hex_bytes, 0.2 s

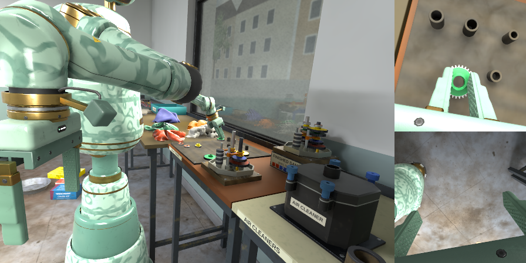R -193 172 270, 0 100 0, 4 0 -100, 110. L 156 285 1226, 46 87 20, 41 0 -91, 21. Base. Camera 338, 1 21 98, 100 -6 0

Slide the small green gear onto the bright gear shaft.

80080080080080080000082197B67E800800800FFF800800800
